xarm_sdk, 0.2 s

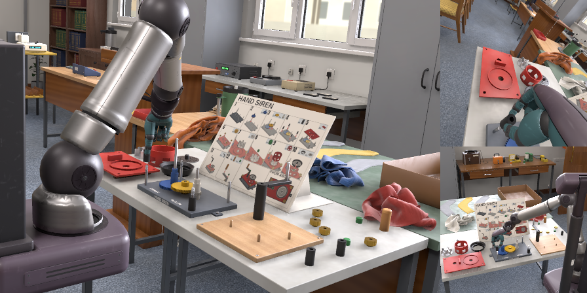R 447 369 110, -11 7 -99, 49 87 0, 5, tips 16 33 124, 16 62 125, 7 45 63, -10 43 56, -22 42 51. Base. Camera -333 -917 489, 61 75 -23, 78 -62 8
arm.set_servo_cartesian([447.5, 369.0, 109.5, 179.7, -7.2, 150.5])
arm.set_gripper_position(43)
arm.move_thumb(16.3, 33.4, 124.2)
arm.move_index(16.4, 61.8, 125.5)
arm.move_middle(6.7, 44.5, 63.0)
arm.move_ring(-9.8, 43.2, 55.9)
arm.move_little(-22.0, 42.1, 50.6)
base.move(0.0, 0.0, 0.0)

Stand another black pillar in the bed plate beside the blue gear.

arm.set_servo_cartesian([447.9, 368.0, 101.6, 178.8, -7.0, 150.6])
arm.set_gripper_position(0)
arm.move_thumb(17.5, 48.4, 119.1)
arm.move_index(18.3, 46.7, 120.3)
arm.move_middle(6.6, 44.6, 63.0)
arm.move_ring(-10.0, 42.6, 55.7)
arm.move_little(-21.6, 42.2, 50.5)
base.move(-0.1, 0.1, 0.0)
